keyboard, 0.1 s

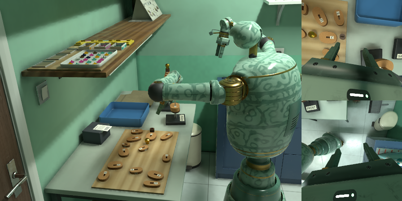R 434 521 2021, -23 97 -10, -8 9 99, 70. L 19 708 1586, -39 91 14, 34 0 94, 70. Base. Camera 843, -2 38 93, 100 5 0

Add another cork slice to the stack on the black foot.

L> a8 f4 s8 q10 j1
